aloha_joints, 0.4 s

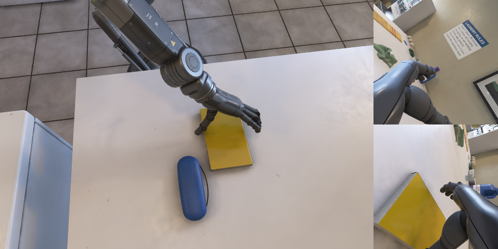R joints -38 136 5 94 28 2 56, 584 -413 41, 37 -35 -86, 70 71 1, 96, tips 15 -29 113, 21 122 114, 4 123 114, -13 122 112, -28 116 93. L joints 83 13 -51 126 7 -87 151, 466 -64 415, 50 -85 15, -87 -50 5, 96, tips 15 12 123, 21 -106 124, 4 -106 125, -13 -107 122, -28 -104 102. Torso joints 237. Camera 650 -682 639, -25 33 -91, 80 60 0
[1.444, 0.219, -0.892, 2.204, 0.124, -1.526, 2.644, 1.00, 0.015, 0.012, 0.123, 0.021, -0.106, 0.124, 0.004, -0.106, 0.125, -0.013, -0.107, 0.122, -0.028, -0.104, 0.102, -0.665, 2.380, 0.090, 1.643, 0.490, 0.035, 0.986, 1.00, 0.015, -0.029, 0.113, 0.021, 0.122, 0.114, 0.004, 0.123, 0.114, -0.013, 0.122, 0.112, -0.028, 0.116, 0.093, 0.237]

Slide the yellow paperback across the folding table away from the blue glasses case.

[1.443, 0.220, -0.891, 2.206, 0.124, -1.526, 2.644, 1.00, 0.015, 0.012, 0.123, 0.021, -0.106, 0.124, 0.004, -0.106, 0.125, -0.013, -0.107, 0.122, -0.028, -0.104, 0.102, -0.770, 2.317, 0.183, 1.616, 0.459, -0.007, 0.945, 1.00, 0.015, -0.017, 0.120, 0.021, 0.112, 0.120, 0.004, 0.111, 0.123, -0.013, 0.113, 0.118, -0.028, 0.111, 0.097, 0.237]
